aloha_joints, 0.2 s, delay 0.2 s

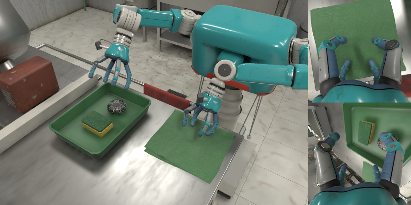R joints 100 61 -62 84 74 -76 -93, 665 -250 155, 66 7 -74, -59 66 -47, 113, tips 0 -63 123, 63 0 123, 0 63 124, -63 0 123. L joints 108 42 -83 97 -110 71 29, 587 53 31, 59 -10 -80, 44 -79 42, 77, tips 0 45 123, 45 0 123, 0 -45 123, -45 0 123. Torso joints 267. Camera 1172 270 672, -63 -42 -65, -55 83 0
[1.879, 0.730, -1.449, 1.686, -1.923, 1.233, 0.511, 0.61, 0.000, 0.045, 0.123, 0.045, 0.000, 0.123, 0.000, -0.045, 0.123, -0.045, 0.000, 0.123, 1.740, 1.061, -1.081, 1.465, 1.296, -1.325, -1.626, 0.90, 0.000, -0.063, 0.123, 0.063, 0.000, 0.123, 0.000, 0.063, 0.124, -0.063, 0.000, 0.123, 0.267]

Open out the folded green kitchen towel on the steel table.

[1.904, 0.728, -1.426, 1.623, -1.885, 1.238, 0.448, 0.42, 0.000, 0.032, 0.123, 0.032, 0.000, 0.123, 0.000, -0.033, 0.123, -0.034, 0.000, 0.123, 1.765, 0.923, -1.101, 1.353, 1.253, -1.310, -1.624, 0.72, 0.000, -0.051, 0.123, 0.051, 0.000, 0.123, 0.000, 0.052, 0.124, -0.050, 0.000, 0.123, 0.266]
